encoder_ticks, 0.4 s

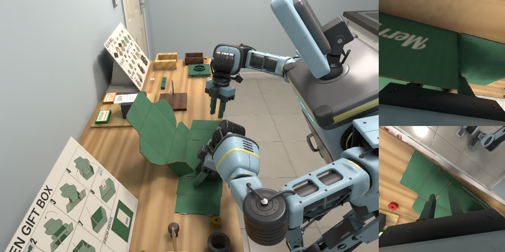R joints 113 49 -69 125 92 -100 31, 429 -191 113, 12 9 -99, -69 73 -2, 30. L joints 107 27 -85 115 52 -88 80, 513 55 18, 49 -7 -87, 13 99 0, 59. Torso joints 388. Base. Camera 521 814 729, 1 -83 -56, -100 1 -4
3334,2610,1267,3465,3090,916,2400,30,3267,2351,1075,3357,2635,1042,2956,59,388,0,0,2048

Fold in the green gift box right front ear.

3316,2643,1287,3508,3134,913,2224,30,3249,2347,1057,3333,2611,1065,2950,59,387,0,0,2048
